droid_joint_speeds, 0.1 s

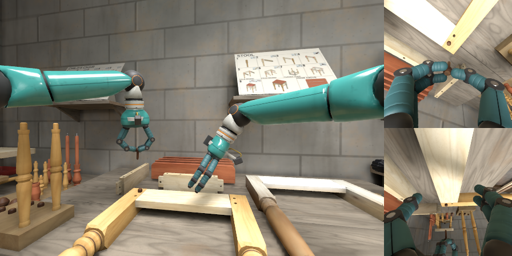R joints 107 28 -70 54 107 -65 -142, 622 95 798, -4 54 -84, -100 -7 0, 97, tips 0 -58 145, 12 56 147, -12 57 147. L joints 91 65 -42 82 74 -100 -21, 625 309 872, 15 3 -99, -58 81 -7, 5, tips 0 13 129, 12 -9 131, -12 -9 131. Torso joints 364. Base. Head 12 0. Camera 181 19 958, 98 21 -1, 21 -98 0

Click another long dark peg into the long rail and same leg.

[0.01, 0.01, 0.00, 0.01, 0.00, 0.00, 0.01, 0.22, 0.000, 0.000, 0.000, 0.000, 0.000, 0.000, 0.000, 0.000, 0.000, -0.30, -0.11, -0.17, -0.05, 0.11, 0.16, -0.83, 0.99, 0.000, 0.000, 0.000, 0.000, 0.000, 0.000, 0.000, 0.000, 0.000, -0.005, 0.000, 0.000, 0.00, 0.00, 0.00]
